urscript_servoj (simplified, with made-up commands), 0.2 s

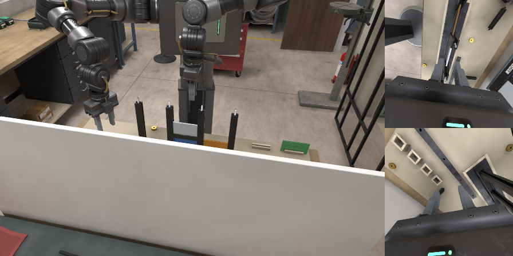R joints 110 45 -126 104 -67 9 97, 507 -367 1079, -1 0 -100, -76 65 0, 44. L joints 115 -6 -106 95 -69 23 89, 456 -45 1177, 1 0 -100, 97 -23 1, 25. Torso joints 885. Base. Camera 1350 -84 1722, -79 3 -62, 3 100 1
right: servoj([1.9219, 0.7898, -2.1916, 1.8165, -1.1618, 0.1555, 1.6949])
right: rq_move(153)
left: servoj([2.0091, -0.1110, -1.8496, 1.6586, -1.2009, 0.3982, 1.5548])
left: rq_move(196)
set_torso([0.885])
set_base([0.000, 0.000, 0.0000])

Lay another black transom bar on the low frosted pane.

right: servoj([1.7852, 0.6909, -2.1725, 1.5948, -1.1089, 0.1515, 1.9088])
left: servoj([2.0257, 0.0407, -1.8434, 1.8265, -1.2073, 0.3823, 1.5980])
left: rq_move(162)
